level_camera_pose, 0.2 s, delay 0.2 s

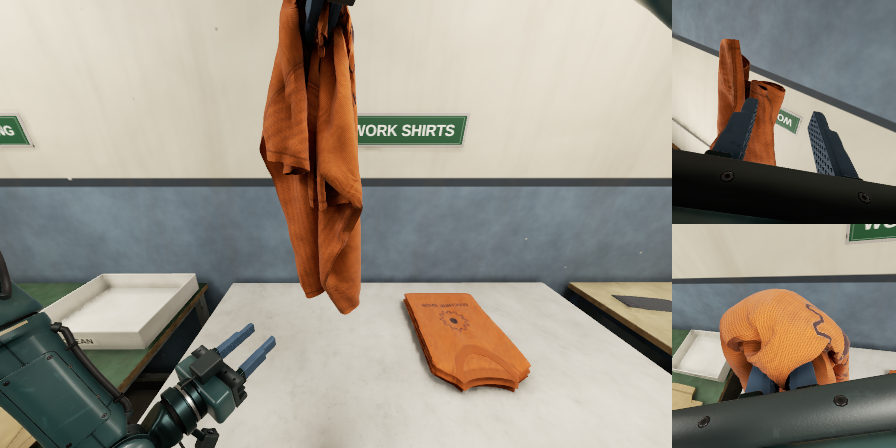R -27 -136 398, -31 43 85, 94 0 35, 9. L -151 368 322, 52 -1 85, -85 -1 52, 49. Base. Head 0 22. Camera 1469, 0 37 93, 100 0 0
R493466349469543585594500535009 L462592330552499585415499552049 B500500500 E500500

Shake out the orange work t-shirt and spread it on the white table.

R493466349469543585594500535006 E500501
